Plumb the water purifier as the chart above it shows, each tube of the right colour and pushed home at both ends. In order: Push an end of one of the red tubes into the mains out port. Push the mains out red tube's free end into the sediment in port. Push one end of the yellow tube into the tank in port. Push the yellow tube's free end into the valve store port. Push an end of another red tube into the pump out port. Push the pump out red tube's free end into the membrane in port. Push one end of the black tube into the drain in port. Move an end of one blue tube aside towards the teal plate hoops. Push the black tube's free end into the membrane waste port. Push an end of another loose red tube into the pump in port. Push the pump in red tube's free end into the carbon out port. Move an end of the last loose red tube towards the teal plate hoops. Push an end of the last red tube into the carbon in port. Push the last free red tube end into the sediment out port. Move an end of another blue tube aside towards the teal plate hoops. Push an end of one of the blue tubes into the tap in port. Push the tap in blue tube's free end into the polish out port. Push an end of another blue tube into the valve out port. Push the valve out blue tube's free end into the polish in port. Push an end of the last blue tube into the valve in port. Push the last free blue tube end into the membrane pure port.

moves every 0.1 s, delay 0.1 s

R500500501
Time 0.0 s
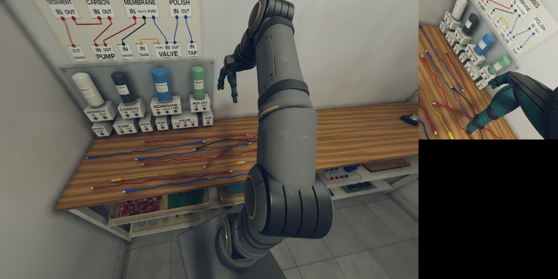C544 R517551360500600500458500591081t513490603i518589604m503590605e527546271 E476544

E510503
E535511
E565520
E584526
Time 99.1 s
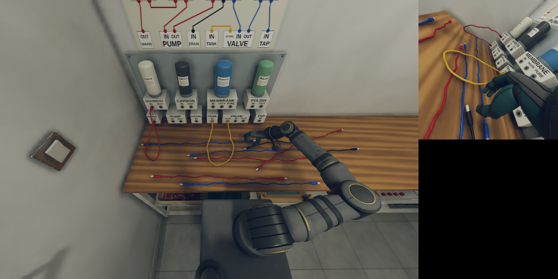C552 R560656367482598506415482550027t513520604i520558605m506559605e606605278 E500552

R529507478487513511500
R529508477487513511500
R529510476488512511500
R528513476489511511500
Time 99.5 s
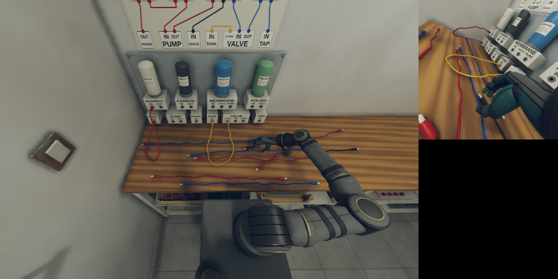C552 R571658358468595494428480566027t513520604i520558605m506559605e607608269 E500552

R526516476491511510500
R521516479493509509500
R516514484495506507500
R509509491497503504500
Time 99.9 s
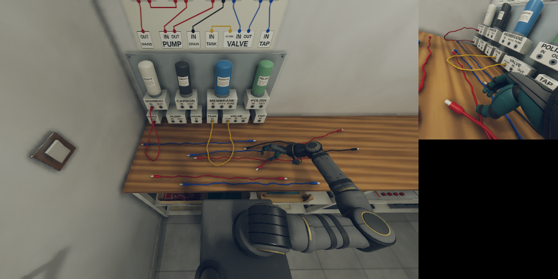C552 R580664349455588488441480578027t513520604i520558605m506559605e608612261 E500552

hold
hold
hold
hold
hold
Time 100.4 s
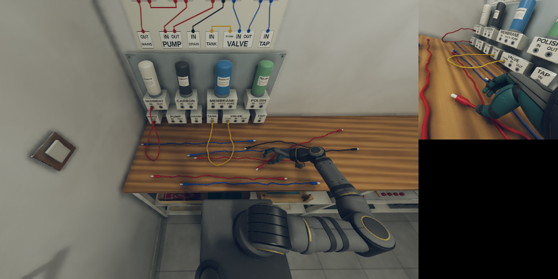C552 R582666347451586487443480580027t513520604i520558605m506559605e607613259 E500552

hold
R500500501
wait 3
R492505495t500501500
R485510490500499500500t501511498i499495499m500495499
R479515486500498500500t500502500i500499500m500498500
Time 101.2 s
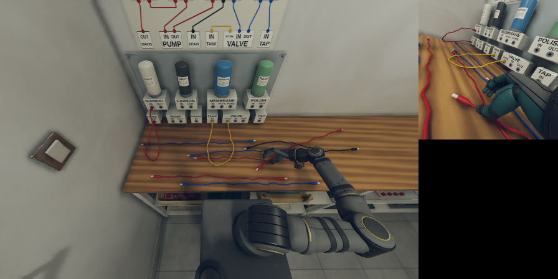C552 R581667346451586487443480580026t513520604i520558605m506559605e607613259 E500552

R479516486500498500500t501509498i499496499m500496499e498509488
R485516490t502520492i499490497m499490496
R493515495500499500500t499497501i500501501m500500501
R498510499
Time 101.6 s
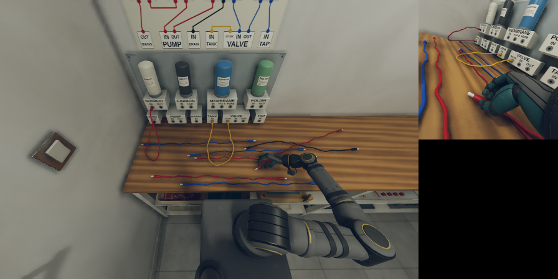C552 R574673341452586486442480579005t514534601i519551603m505552603e607616255 E500552

Rt498486504i501507502m500505503
Rt499490502m500502501
Rt498489502m500501500
Rt498488502i500499500
Rt498495502i500497500m500496500
